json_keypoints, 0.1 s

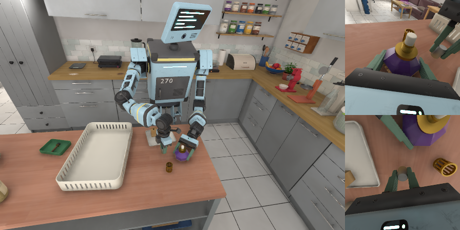R 566 -169 45, 0 1 -100, 98 22 0, 25. L 611 -70 26, 64 -67 -37, -72 -69 0, 80. Base. Camera 1198 -322 744, -79 24 -57, 25 97 6
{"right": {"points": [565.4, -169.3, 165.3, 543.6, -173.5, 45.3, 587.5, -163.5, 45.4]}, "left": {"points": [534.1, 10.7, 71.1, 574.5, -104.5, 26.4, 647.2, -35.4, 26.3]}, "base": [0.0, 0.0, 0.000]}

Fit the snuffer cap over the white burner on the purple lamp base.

{"right": {"points": [572.5, -151.7, 188.8, 564.0, -156.4, 68.7, 580.9, -145.3, 68.8]}, "left": {"points": [534.2, 10.7, 71.3, 578.2, -101.0, 26.4, 643.5, -38.9, 26.4]}, "base": [0.1, 0.0, 0.000]}
